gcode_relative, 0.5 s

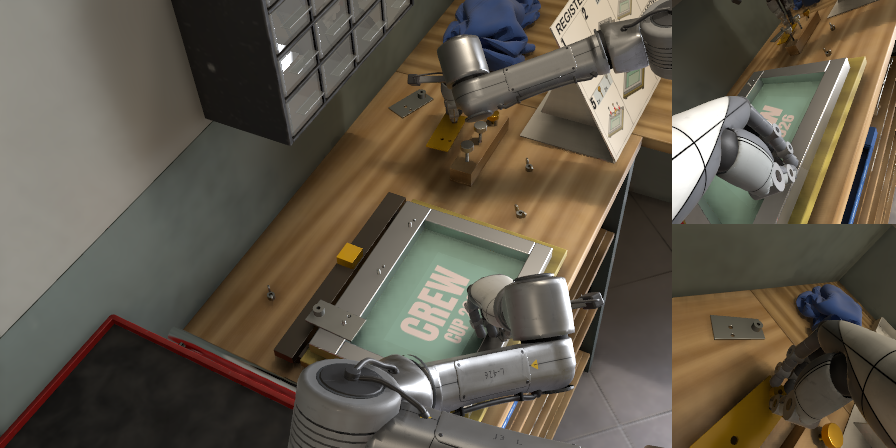R 702 -568 849, 0 0 -100, 35 -94 0, 7, tips 17 38 134, 26 61 135, 7 62 135, -11 44 64. L 435 -85 878, 1 -1 -100, -74 67 -1, 0, tips 18 -45 132, 24 -56 134, 6 -58 134, -11 -61 131. Base. Camera 222 631 1926, 38 -57 -73, -88 -45 -11

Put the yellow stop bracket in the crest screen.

T1 G91 G1 X-0.4 Y-0.4 Z5.7 A0.0 B0.0 C0.0 S0.0
T1 M100 (thumb) 0.1 3.9 -2.7
T1 M100 (index) -0.4 -1.5 -0.5
T1 M100 (middle) -0.3 -2.4 -1.3
T1 M100 (ring) 0.0 1.7 -2.4
T2 G91 G1 X0.0 Y0.0 Z0.0 A0.0 B0.0 C0.0 S0.5
T2 M100 (thumb) -0.1 -2.6 -0.7
T2 M100 (index) -0.6 2.1 -1.6
T2 M100 (middle) 0.0 0.9 0.1
